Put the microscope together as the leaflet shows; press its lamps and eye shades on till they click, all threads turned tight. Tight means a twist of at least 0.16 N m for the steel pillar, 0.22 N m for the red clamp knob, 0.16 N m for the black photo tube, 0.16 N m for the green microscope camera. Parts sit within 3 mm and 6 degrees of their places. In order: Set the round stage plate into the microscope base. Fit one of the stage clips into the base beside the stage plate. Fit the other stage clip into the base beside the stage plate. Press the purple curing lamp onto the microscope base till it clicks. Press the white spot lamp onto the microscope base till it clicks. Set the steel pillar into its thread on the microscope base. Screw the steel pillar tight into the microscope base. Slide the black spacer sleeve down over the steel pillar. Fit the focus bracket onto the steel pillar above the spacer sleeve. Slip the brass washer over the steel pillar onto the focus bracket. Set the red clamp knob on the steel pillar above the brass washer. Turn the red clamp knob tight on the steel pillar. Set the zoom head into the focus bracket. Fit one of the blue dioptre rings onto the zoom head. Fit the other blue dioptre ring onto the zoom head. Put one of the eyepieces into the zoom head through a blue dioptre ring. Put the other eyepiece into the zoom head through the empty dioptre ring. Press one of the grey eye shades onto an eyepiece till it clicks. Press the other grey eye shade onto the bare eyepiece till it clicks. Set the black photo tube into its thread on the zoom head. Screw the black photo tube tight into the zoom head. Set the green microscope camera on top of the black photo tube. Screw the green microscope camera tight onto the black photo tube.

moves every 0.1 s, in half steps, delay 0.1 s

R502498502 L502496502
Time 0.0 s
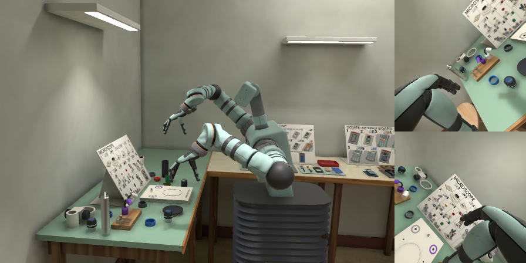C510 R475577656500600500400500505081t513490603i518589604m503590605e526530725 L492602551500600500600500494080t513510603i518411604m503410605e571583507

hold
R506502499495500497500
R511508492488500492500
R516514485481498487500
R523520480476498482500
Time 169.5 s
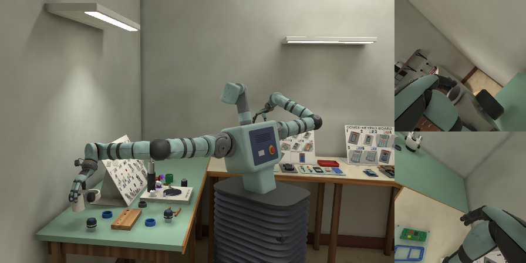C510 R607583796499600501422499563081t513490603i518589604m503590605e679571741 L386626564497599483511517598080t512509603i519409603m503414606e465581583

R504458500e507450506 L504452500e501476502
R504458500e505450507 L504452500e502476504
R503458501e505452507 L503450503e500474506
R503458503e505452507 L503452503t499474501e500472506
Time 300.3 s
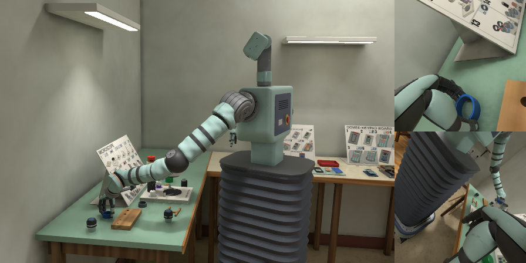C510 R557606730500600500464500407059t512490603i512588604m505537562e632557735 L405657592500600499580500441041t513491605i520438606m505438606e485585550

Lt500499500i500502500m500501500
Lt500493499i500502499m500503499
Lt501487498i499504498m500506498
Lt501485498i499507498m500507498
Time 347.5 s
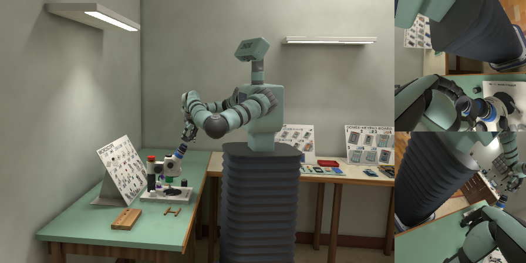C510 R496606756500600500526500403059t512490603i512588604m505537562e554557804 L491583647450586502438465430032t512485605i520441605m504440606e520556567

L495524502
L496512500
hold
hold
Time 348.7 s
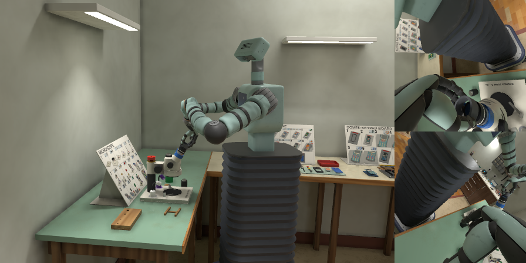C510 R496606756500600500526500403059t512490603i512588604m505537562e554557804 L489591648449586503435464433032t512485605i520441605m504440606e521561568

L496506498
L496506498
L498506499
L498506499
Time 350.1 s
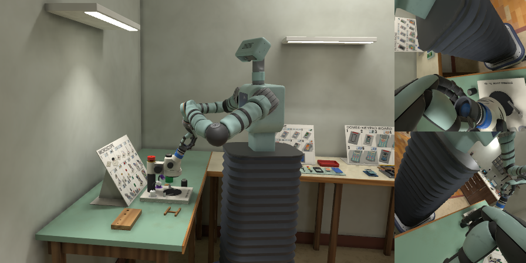C510 R496606756500600500526500403059t512490603i512588604m505537562e554557804 L488593648449586503436464433032t512487604i520442605m504441605e521562569

Lt500501500i500499500m499500500
L503498499t499501500m499499500
Lt500501500i500499500m500498500
Lt500501500i500498500m500498500
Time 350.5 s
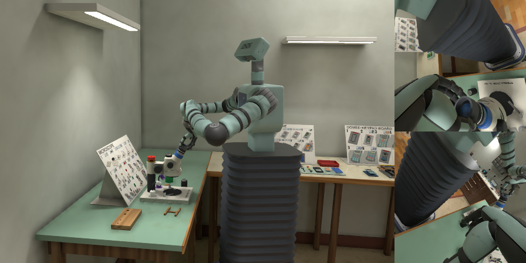C510 R496606756500600500526500403059t512490603i512588604m505537562e554557804 L488593648449586503436464433036t512489605i520440605m503440605e521562569

Lt500504500i500494500m500494500
Lt500505499i500491500m501492499
Lt501502500m501493500
Lt501500500m501496500
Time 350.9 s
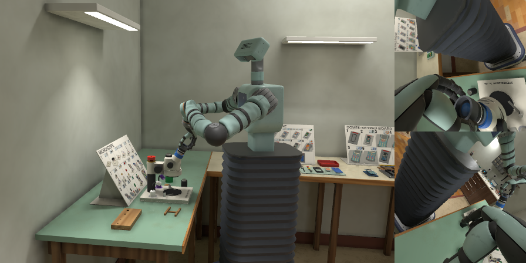C510 R496606756500600500526500403059t512490603i512588604m505537562e554557804 L488593648449586503436464433047t512493604i520433605m504433605e521562569

L504494497t501498500
L510484498
L515474496t500499500m501500500
L515472492501498498500
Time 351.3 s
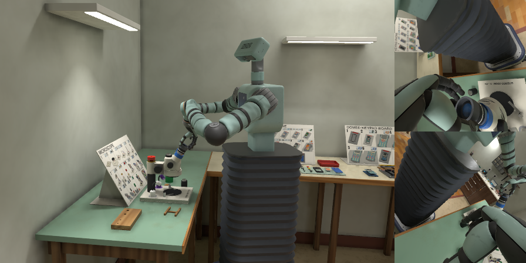C510 R496606756500600500526500403059t512490603i512588604m505537562e554557804 L489591648449586503436464433048t513491604i520431605m505430605e521560568

L511472481504496497500
L500478453505492494500
L491486425505488489500
L489494405508482484500e559490444
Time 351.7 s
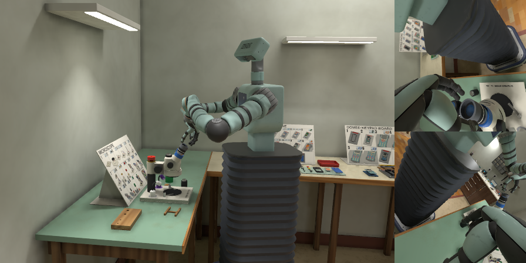C510 R496606756500600500526500403059t512490603i512588604m505537562e554557804 L489586638453588503438469428048t513491604i520431605m506431605e527556560

L494498391509478480500e571490443
L502502388509474480500
L510506390508472477500
L522510391507470475500
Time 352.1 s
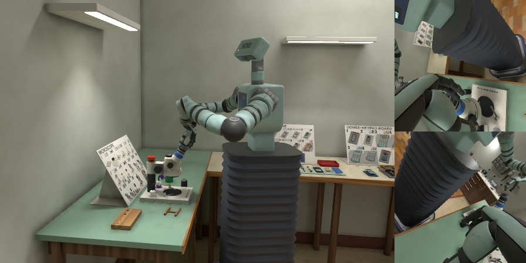C510 R496606756500600500526500403059t512490603i512588604m505537562e554557804 L489586617465594502448483417048t513491604i520431605m506431605e543552548

L531512395507470477500
L540518400505470476500
L551524405503470475500
L558530414502472477500
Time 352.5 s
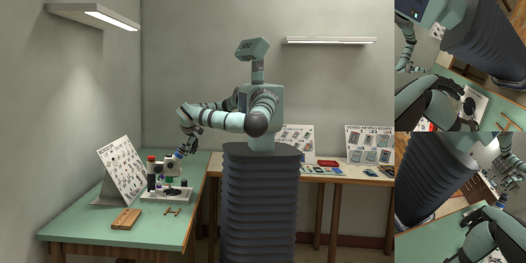C510 R496606756500600500526500403059t512490603i512588604m505537562e554557804 L499591592485599502469497405048t513491604i520431605m506431605e561544540

L562538425500474480500
L555544444499480484500
L545546461498484486500
L527542480498488490500
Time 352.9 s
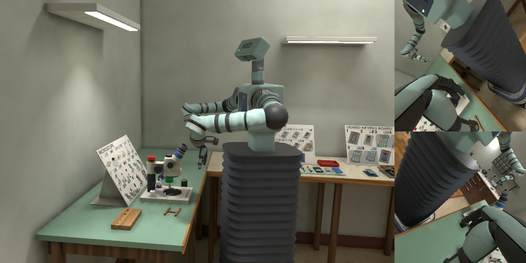C510 R496606756500600500525500403059t512490603i512588604m505537562e554557804 L510599579496600501484500401048t513491604i520431605m506431605e573539538

L513534491498494495500
L506518496499498497500
hold
hold
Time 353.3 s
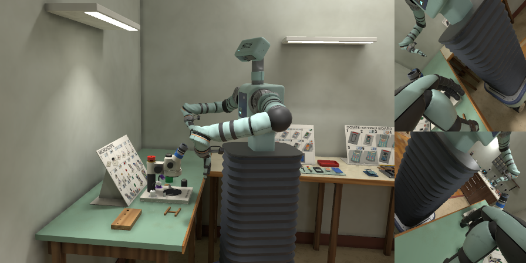C510 R496606756500600500526500403059t512490603i512588604m505537562e554557804 L512606577500600500488500401048t513491604i520431605m506431605e574541538

hold
hold
R482484496500508500500
R457474489500518500500
R427480481500532500500
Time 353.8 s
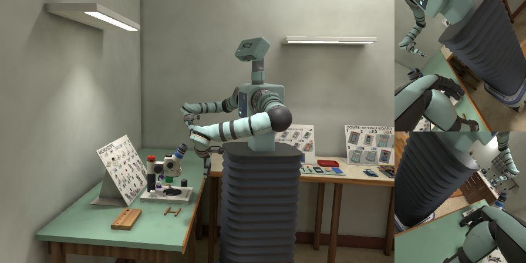C510 R493604755500600501521501402059t512490603i512588604m505537562e550556803 L513606577500600500488500401048t513491604i520431605m506431605e574541538

R401492476499544502500
R389504472499554502500
R387516473501560503500
R388528474501564503500
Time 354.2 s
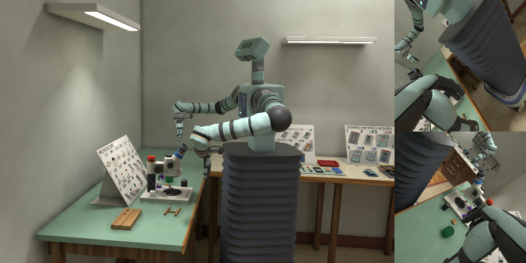C510 R470604749501600500486500401059t512490603i512588604m505537562e537562796 L512606577500600500488500401048t513491604i520431605m506431605e574541538

R393538474501568503500
R403552477500568504500e459548450
R412568476500566504500
R427586481500564504500
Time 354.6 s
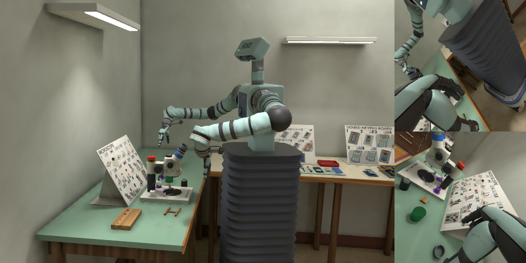C510 R447615744502600500440501420059t512490603i512588604m505537562e526572785 L512606577500600500488500401048t513491604i520431605m506431605e574541538

R442598486502560505500
R464594492503548504500
R483586494501538503500
R494568499501526503500
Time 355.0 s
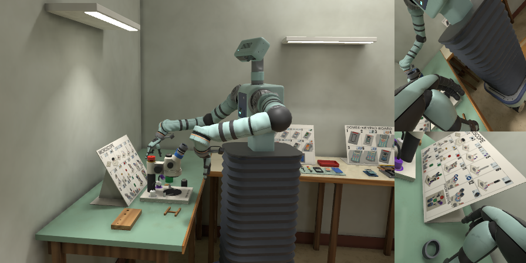C510 R436635741501600499414501450059t512490603i512588604m505537562e523581774 L512606577500600500488500401048t513491604i520431605m506431605e574541538

R500548500503516504500
R502524501501510503500
hold
hold
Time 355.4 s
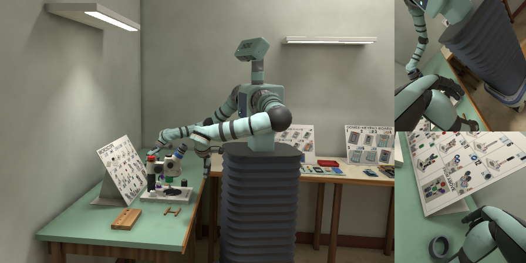C510 R435644741500600500408500460059t512490603i512588604m505537562e524584771 L513606577500600500488500401048t513491604i520431605m506431605e574541538

hold
Ri501501500
Ri503501500m499500510
Ri505501500m499511529
Rt501499500i506501500m499537540
Ri505501500m501549531
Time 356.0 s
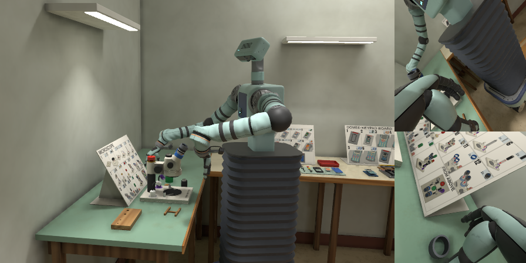C510 R435644741500600500408500460061t512490603i516588605m504540582e524584771 L512606577500600500488500401048t513491604i520431605m506431605e574541538

Rm501540514
R502498501m501523502
hold
hold
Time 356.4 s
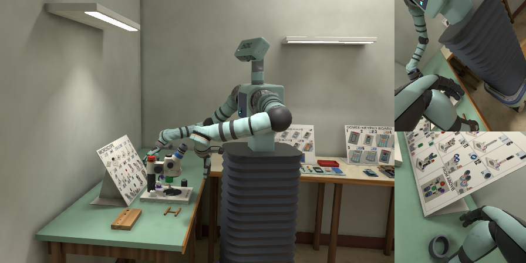C510 R435644741500600500408500460081t513489603i520589604m505587606e524584771 L512606577500600500488500401048t513491604i520431605m506431605e574541538

hold
R502504501t500510501i500495501m500494500
R501512503t500515501i500489501m500489500
R501518503502500501500i500488501m500488500
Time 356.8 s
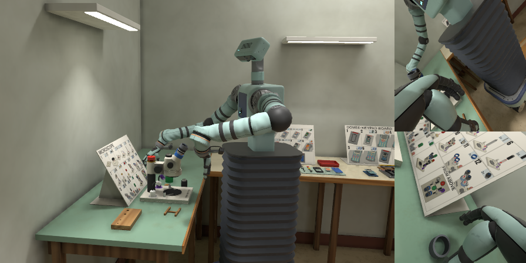C510 R435645741500600500408500460079t513494604i520586605m505586605e524584770 L513606577500600500488500401048t513491604i520431605m506431605e574541538

R502520501t499505500i500494500m500490500
R502520501t499502500i500496500m500495500
R500520500t500504500i500499500m500499500
R502518501t500508500i500498500m500499500
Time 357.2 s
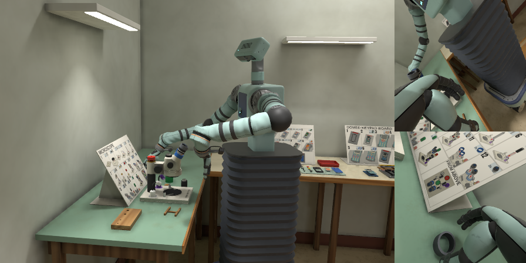C510 R435650741500600500408500460060t512504604i520576606m505575605e523586768 L512606577500600500488500401048t513491604i520431605m506431605e574541538

R501516503t500501500i500501500
R501516503t500498500i500498500
R502514501
R503512499
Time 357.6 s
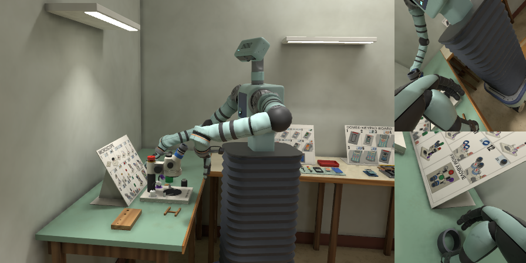C510 R435655741500600500408500460056t513506604i520575606m505574605e523587766 L512606577500600500488500401048t513491604i520431605m506431605e574541538

R502510501
hold
hold
Rt500503500i500498500m500497500
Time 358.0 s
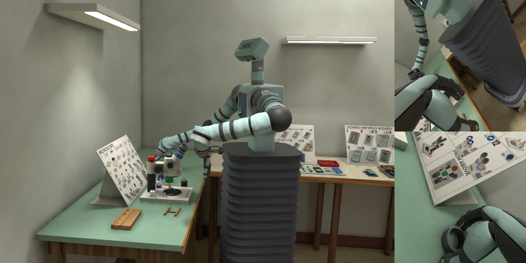C510 R435657741500600501408500460057t513505604i520574606m505574605e522587765 L512606577500600500488500401048t513491604i520431605m506431605e574541538

Rt500505500i500496500m500495500
Rt500505500i500496500m500495500
Rt500505500i500496500m500495500
Rt500505500i500495500m500495500
Rm500495500
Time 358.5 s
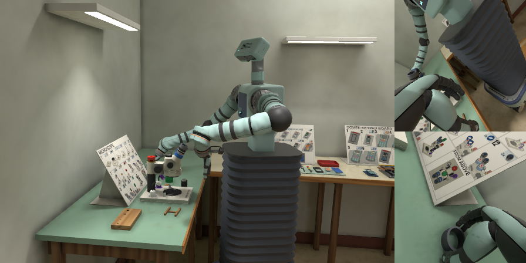C510 R435657741500600501408500460046t513511604i520569606m505568606e522587765 L512606577500600500488500401048t513491604i520431605m506431605e574541538

Rt500504500i500495500m500495500
Rt500504500i500495500m500495500
Rt500504500i500494500m500495500
Rt500499500i500494500m500500499
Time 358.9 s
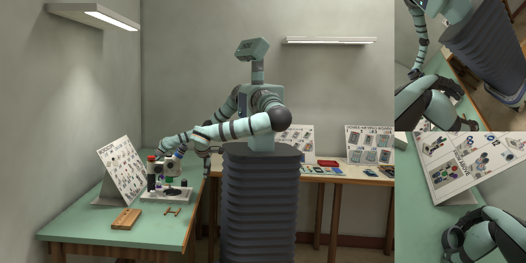C510 R435657741500600501408500460037t513514605i520564606m505563606e522587765 L512606577500600500488500401048t513491604i520431605m506431605e574541538

Rt501512498i499494499m500494498
Rt502525493i499490497m500489496
Rt503535488i498485496m500484495
Ri498484496
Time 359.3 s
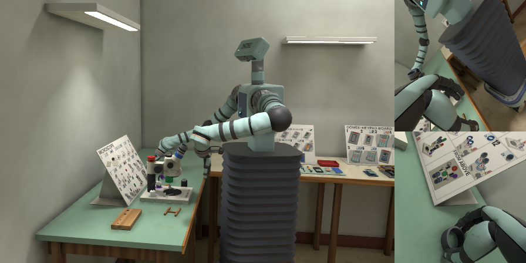C510 R435657741500600501408500460034t513516604i520562605m505561605e522587765 L512606577500600500488500401048t513491604i520431605m506431605e574541538

R502494501t503533488i498482495m499483494
R502478501t503532489
R502462501
R502460501
